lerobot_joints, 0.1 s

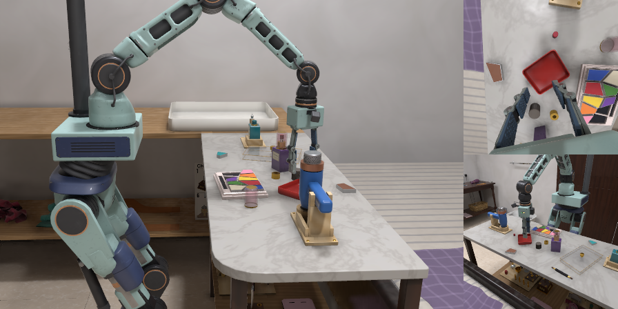R joints -11 48 -17 86 16 48 56, 593 -3 79, 0 -1 -100, -92 -38 1, 59. Torso joints 378. Base. Camera 247 -1459 537, 8 96 -28, 100 -8 2
{"j1.pos": -11.1, "j2.pos": 48.1, "j3.pos": -16.7, "j4.pos": 86.4, "j5.pos": 16.3, "j6.pos": 48.1, "j7.pos": 56.1, "grip.pos": 43, "t1.pos": 378.4, "forward.pos": 0.0, "left.pos": 0.0, "turn_left.pos": 0.0}

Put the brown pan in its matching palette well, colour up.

{"j1.pos": -9.7, "j2.pos": 57.9, "j3.pos": -17.8, "j4.pos": 67.9, "j5.pos": 17.1, "j6.pos": 56.6, "j7.pos": 61.8, "grip.pos": 43, "t1.pos": 378.4, "forward.pos": 0.0, "left.pos": -0.2, "turn_left.pos": 0.0}
